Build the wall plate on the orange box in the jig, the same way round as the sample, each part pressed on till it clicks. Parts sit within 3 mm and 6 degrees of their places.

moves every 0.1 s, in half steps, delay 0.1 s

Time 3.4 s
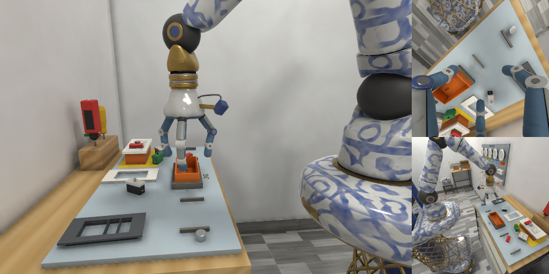C516 R489548362503600501410503457090t500447647i546526647m454527646e555440348

R416544424499536503500
R418544423499530503500
R420542423499522503500
R436536439498512501500
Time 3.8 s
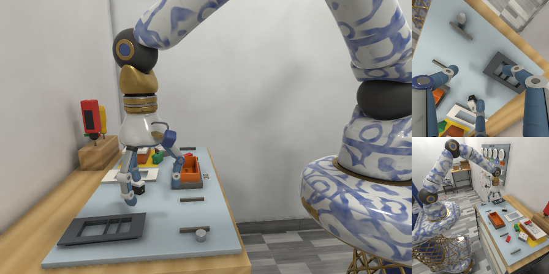C516 R471558346503600501402503480090t500447647i546526647m454527646e541453337

R454528459
R470520477
R485516488
R494508494
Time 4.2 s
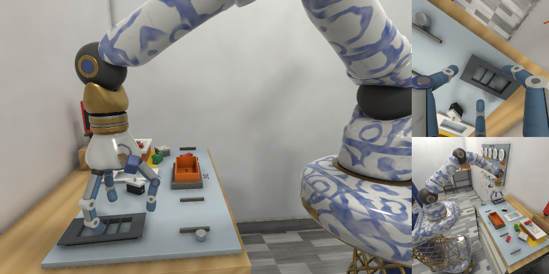C516 R462564338503600500401503484090t500447647i546526647m454527646e533465333

hold
hold
hold
hold
R502510503499500503500
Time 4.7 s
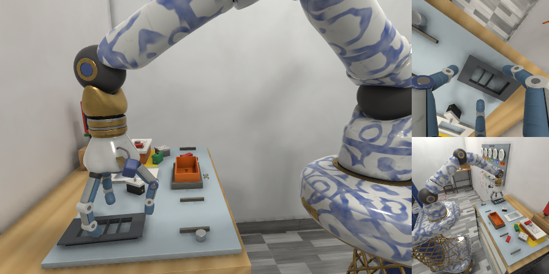C516 R462565337502600500401502484090t500447647i546526647m454527646e532465333

R504520507501500504500
R502518506502500503500
R501514504
R501516502
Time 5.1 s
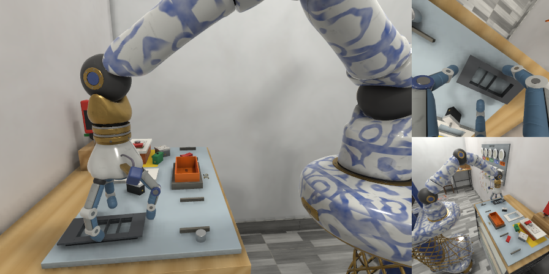C516 R462568338500600501401500484090t500447647i546526647m454527646e532465333

R501518502
R500518500e497510492
R500514500t500502500i497499500m503498501
R500508500t500508500i493496500m508495501
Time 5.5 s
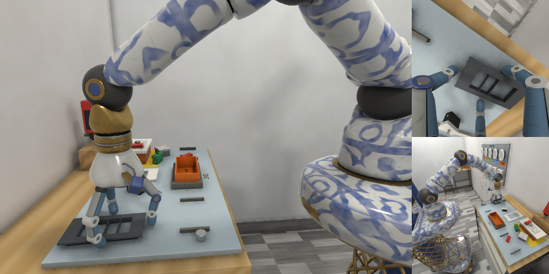C516 R462572338500600501401500484090t500447647i546526647m454527646e531467332

R500504500t500501499i499499500m502499500
Rt500504499i494496499m506496499
R500500500t500507499i489494499m511494498
Rt500512499i485492498m515492498
